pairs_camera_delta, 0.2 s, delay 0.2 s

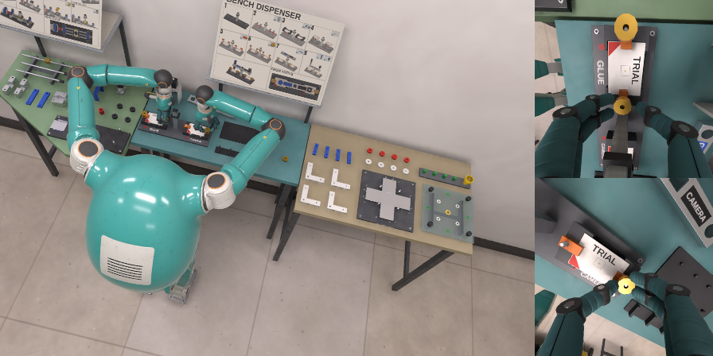R -260 -211 1915, -8 46 88, 89 -37 28, 15, tips 0 -16 145, 12 16 146, -12 17 146. L -434 -259 1913, -15 52 84, 21 -82 54, 29, tips 0 25 147, 12 -21 147, -12 -21 147. Base. Camera 2462, 13 -47 -87

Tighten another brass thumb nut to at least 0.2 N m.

R: position x=+0 y=+0 z=+0 rotation rx=-0.5 ry=+1.6 rz=+3.0 grip=-14 thumb thumb_x=+0 thumb_y=+4 thumb_z=-1 index index_x=+0 index_y=-2 index_z=-1 middle middle_x=+0 middle_y=-5 middle_z=-2 | L: position x=+0 y=+0 z=+0 rotation rx=+0.5 ry=-1.5 rz=-2.8 grip=-5 thumb thumb_x=+0 thumb_y=-5 thumb_z=-1 index index_x=+0 index_y=+2 index_z=+0 middle middle_x=+0 middle_y=+2 middle_z=+0 | base forward=+0 left=+0 turn_left=+0.0
